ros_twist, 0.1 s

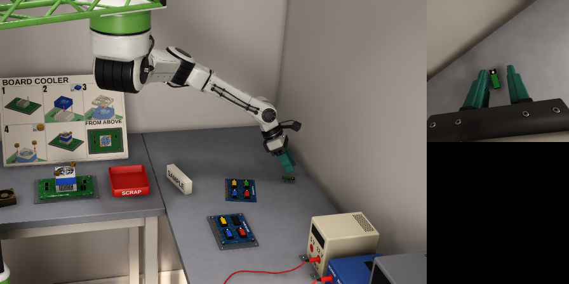R 983 43 60, 33 -39 -86, -75 -66 1, 32. Base. Camera -331 -1225 1047, 55 71 -45, 80 -59 5

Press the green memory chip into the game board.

twist: {linear: {x: 0.022, y: 0.000, z: -0.056}, angular: {x: 0.01, y: 0.02, z: 0.22}}
gripper: {position: 0.032}
cmd_vel: {linear: {x: 0.000, y: 0.000}, angular: {z: 0.00}}
